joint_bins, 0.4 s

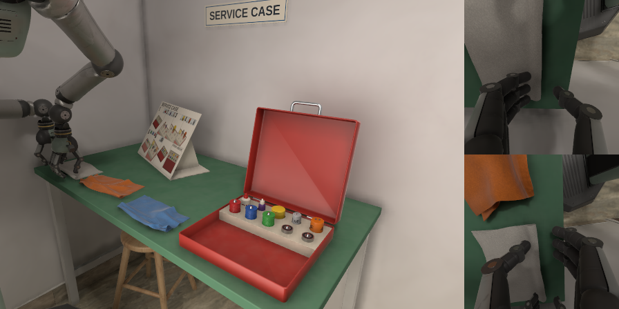R joints 57 -9 -111 69 -64 -24 6, 339 109 35, -2 1 -100, -95 32 2, 36, tips 0 -28 145, 23 26 147, 0 26 146, -23 26 146. L joints -7 1 14 96 -48 -87 15, 396 276 36, 1 0 -100, -95 33 -1, 36, tips 0 28 145, 23 -26 146, 0 -26 147, -23 -26 147. Torso joints 924. Base. Camera -409 -919 481, 88 36 -31, 39 -92 2

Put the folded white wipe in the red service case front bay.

125 127 125 123 132 128 124 73 128 128 128 128 128 128 128 128 128 128 128 128 127 134 122 123 132 135 131 73 128 128 128 128 128 128 128 128 128 128 128 128 128 128 128 128
